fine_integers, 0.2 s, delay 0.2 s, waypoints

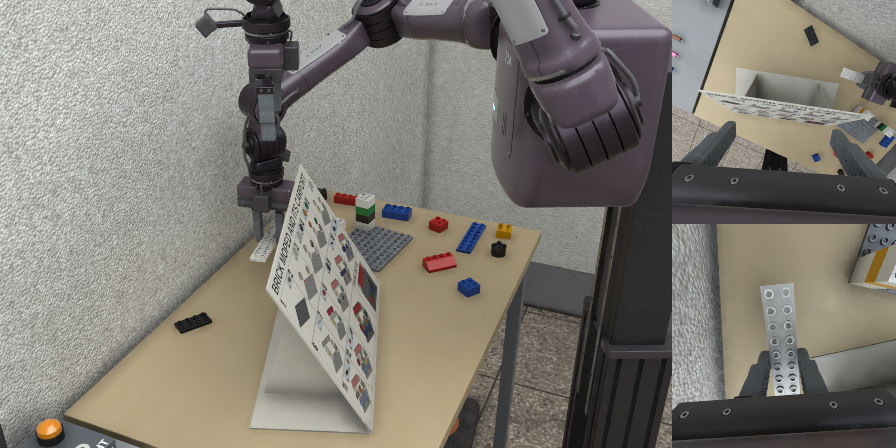R 528 -287 80, 1 0 -100, -97 22 -1, 31. L 483 -12 445, 0 0 -100, 0 -100 0, 110. Base. Camera 367 1148 902, 2 -87 -48, -100 -1 -1
52829,-28731,8031,-19532,24518,-73,3086,48308,-1199,44548,-31390,15,39,11000,0,0,0

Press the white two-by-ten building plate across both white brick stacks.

45462,-33698,11251,-18683,25227,12,0,48346,-1152,44532,-31401,11,20,11000,-22,19,3
